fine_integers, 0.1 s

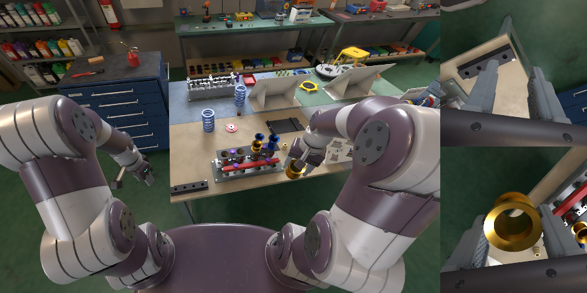R 325 -270 1137, 1 -1 -100, 47 88 0, 60. L 319 299 1054, 1 0 -100, 42 91 0, 38. Base. Head 0 52. Camera 7 6 1663, 62 0 -79, 0 -100 0
32463,-27012,113689,7643,30386,-65,6001,31944,29941,105387,6668,30638,-37,3768,0,0,0,-9,9082

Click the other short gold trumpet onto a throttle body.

32911,-27305,113484,7652,30430,-47,5004,32352,29667,105330,6673,30670,-20,3768,3327,-2281,511,13,9077
